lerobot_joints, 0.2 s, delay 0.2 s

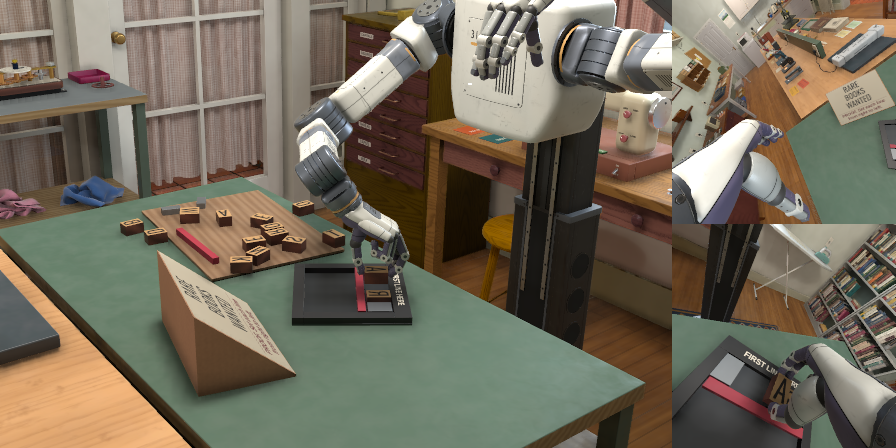R joints 54 10 -67 75 89 -91 -85, 450 41 62, 0 0 -100, -79 61 0, 40, tips 15 19 125, 23 74 125, 6 74 125, -10 41 59, -21 40 54. L joints 115 70 -72 108 88 -98 37, 478 347 500, 0 0 -100, -100 0 0, 96, tips 15 12 123, 21 -106 124, 4 -106 125, -13 -107 122, -28 -104 102. Torso joints 799. Base. Camera 1408 1172 744, -56 -74 -37, -80 60 1
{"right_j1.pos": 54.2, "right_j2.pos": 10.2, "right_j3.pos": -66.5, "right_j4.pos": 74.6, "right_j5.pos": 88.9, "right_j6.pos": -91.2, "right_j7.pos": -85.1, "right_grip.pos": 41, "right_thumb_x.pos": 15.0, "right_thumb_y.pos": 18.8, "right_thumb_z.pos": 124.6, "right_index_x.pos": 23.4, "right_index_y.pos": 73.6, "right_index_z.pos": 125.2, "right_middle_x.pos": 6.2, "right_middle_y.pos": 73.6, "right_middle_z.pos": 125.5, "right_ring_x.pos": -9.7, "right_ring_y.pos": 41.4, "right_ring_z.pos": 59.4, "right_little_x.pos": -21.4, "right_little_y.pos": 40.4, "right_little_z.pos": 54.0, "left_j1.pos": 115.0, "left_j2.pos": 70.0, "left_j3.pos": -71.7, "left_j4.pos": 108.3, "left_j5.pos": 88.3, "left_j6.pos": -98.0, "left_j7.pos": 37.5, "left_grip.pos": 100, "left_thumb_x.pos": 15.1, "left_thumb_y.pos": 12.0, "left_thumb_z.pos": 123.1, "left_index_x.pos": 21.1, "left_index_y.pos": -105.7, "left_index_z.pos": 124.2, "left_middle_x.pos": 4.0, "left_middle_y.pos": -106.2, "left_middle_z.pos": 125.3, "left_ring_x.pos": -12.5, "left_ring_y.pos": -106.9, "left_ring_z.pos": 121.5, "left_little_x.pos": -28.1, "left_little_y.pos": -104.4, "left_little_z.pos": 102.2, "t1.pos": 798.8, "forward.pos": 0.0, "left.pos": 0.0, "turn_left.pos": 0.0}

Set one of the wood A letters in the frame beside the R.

{"right_j1.pos": 54.8, "right_j2.pos": 8.9, "right_j3.pos": -66.9, "right_j4.pos": 73.3, "right_j5.pos": 88.8, "right_j6.pos": -91.9, "right_j7.pos": -86.6, "right_grip.pos": 26, "right_thumb_x.pos": 15.3, "right_thumb_y.pos": 25.8, "right_thumb_z.pos": 123.8, "right_index_x.pos": 23.1, "right_index_y.pos": 70.2, "right_index_z.pos": 124.6, "right_middle_x.pos": 5.8, "right_middle_y.pos": 70.0, "right_middle_z.pos": 124.8, "right_ring_x.pos": -9.9, "right_ring_y.pos": 40.9, "right_ring_z.pos": 59.9, "right_little_x.pos": -21.0, "right_little_y.pos": 40.4, "right_little_z.pos": 53.9, "left_j1.pos": 115.0, "left_j2.pos": 70.1, "left_j3.pos": -71.6, "left_j4.pos": 108.2, "left_j5.pos": 88.3, "left_j6.pos": -97.9, "left_j7.pos": 37.5, "left_grip.pos": 100, "left_thumb_x.pos": 15.1, "left_thumb_y.pos": 12.0, "left_thumb_z.pos": 123.1, "left_index_x.pos": 21.1, "left_index_y.pos": -105.7, "left_index_z.pos": 124.2, "left_middle_x.pos": 4.0, "left_middle_y.pos": -106.2, "left_middle_z.pos": 125.3, "left_ring_x.pos": -12.5, "left_ring_y.pos": -106.9, "left_ring_z.pos": 121.5, "left_little_x.pos": -28.1, "left_little_y.pos": -104.4, "left_little_z.pos": 102.2, "t1.pos": 798.8, "forward.pos": 0.0, "left.pos": -0.3, "turn_left.pos": 0.0}
